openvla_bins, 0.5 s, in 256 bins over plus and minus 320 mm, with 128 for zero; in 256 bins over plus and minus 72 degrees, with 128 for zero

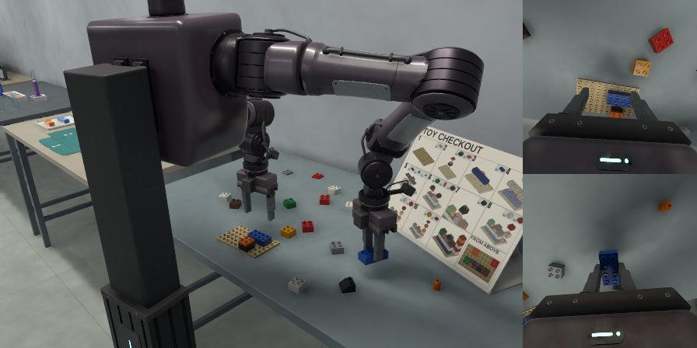R 263 183 1092, 7 93 37, 37 32 -87, 30. L -6 107 1308, 6 92 37, 76 20 -62, 76. Base. Camera 658, -7 -93 -37

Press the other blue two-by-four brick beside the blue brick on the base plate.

85 117 157 130 165 143 1 130 107 181 126 105 119 177 128 128 128
